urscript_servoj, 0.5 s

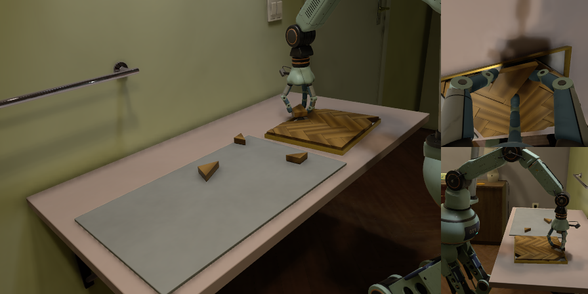R joints -7 49 78 -2 44 116, 572 69 56, 0 -1 -100, -31 -95 1, 55, tips 0 -39 147, 30 18 147, -28 18 146. Torso joints 268. Base. Camera -490 783 478, 86 -32 -40, -38 -92 -9
servoj([-0.1166, 0.8637, 1.3691, -0.0339, 0.7663, 2.0243])
rq_move(156)
set_thumb([0.000, -0.039, 0.147])
set_index([0.030, 0.018, 0.147])
set_middle([-0.028, 0.018, 0.146])
set_torso([0.268])
set_base([0.000, 0.000, 0.0000])

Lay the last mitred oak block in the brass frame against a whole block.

servoj([-0.1129, 0.8749, 1.3613, -0.0303, 0.7635, 2.0215])
rq_move(183)
set_thumb([0.000, -0.030, 0.145])
set_index([0.022, 0.011, 0.145])
set_middle([-0.022, 0.012, 0.144])
